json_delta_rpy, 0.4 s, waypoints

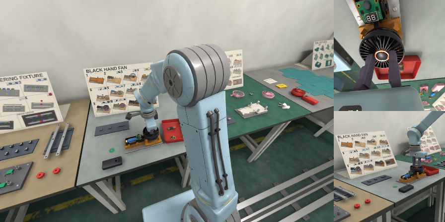R 469 99 84, 0 0 -100, 100 0 0, 27. Base. Camera 20 158 584, 71 -24 -66, -32 -95 0

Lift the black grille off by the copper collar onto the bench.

{"arm": {"position": {"x": 29.4, "y": -8.0, "z": 21.1}, "rotation": {"roll": 0.2, "pitch": -0.4, "yaw": 0.2}, "grip": 0.25}}
